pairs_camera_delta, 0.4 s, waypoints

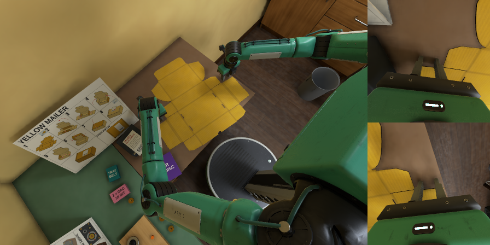R 241 -266 993, 7 29 95, 82 -56 11, 30. L -138 -12 936, 5 29 95, 82 -55 12, 30. Base. Camera 1694, -6 -30 -95

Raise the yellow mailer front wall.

R: position x=+4 y=+5 z=+1 rotation rx=-0.2 ry=-0.3 rz=-0.9 grip=+1 | L: position x=+9 y=+11 z=-2 rotation rx=-0.1 ry=-0.3 rz=-1.0 grip=+1 | base forward=+0 left=+0 turn_left=+0.0
